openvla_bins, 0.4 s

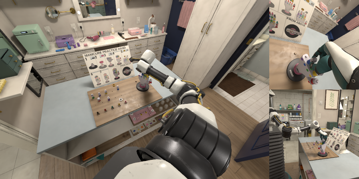R 68 -144 822, 0 65 76, 2 -76 65, 4, tips 15 34 123, 16 61 125, 7 45 62, -10 43 56, -22 42 51. Base. Head -48 46. Camera 678, 1 -69 -73

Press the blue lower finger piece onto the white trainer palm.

128 122 123 128 128 128 0 128 128 128 128 128 128 128 128 128 128 128 128 128 128 128 128 128 128 128 128
